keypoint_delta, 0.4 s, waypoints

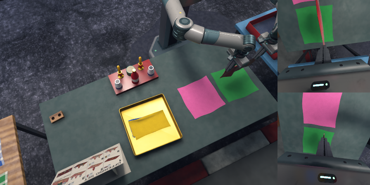R 524 1074 620, 0 100 0, -41 0 91, 2. L 721 1074 706, 0 100 0, -41 0 91, 2. Base. Camera 1274, -4 92 40, 100 4 0

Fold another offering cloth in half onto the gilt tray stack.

R501500500501500497497500505 L501500500498501505501501497 B500497500
